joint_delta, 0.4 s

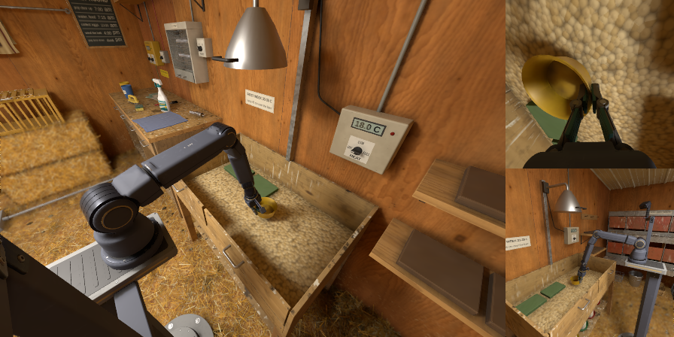R joints -9 77 2 85 -49 8 -25, 598 70 73, 24 -3 -97, -96 14 -24, 6. Camera 167 -394 814, 53 61 -59, 76 -65 0

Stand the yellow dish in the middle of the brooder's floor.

R428520515455519534522494
